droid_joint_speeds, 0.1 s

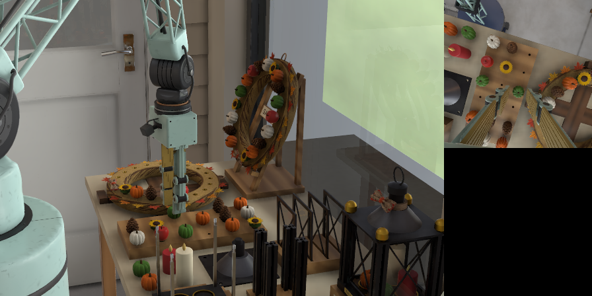R joints 42 54 112 -1 15 40, 561 -472 79, -1 0 -100, 99 16 -1, 49. Torso joints 283. Base. Camera -1123 -54 858, 89 -29 -35, -31 -95 1

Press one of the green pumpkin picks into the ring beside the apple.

[-0.01, 0.10, 0.00, -0.03, -0.12, 0.03, 0.95, 0.000, 0.000, 0.000, 0.00]
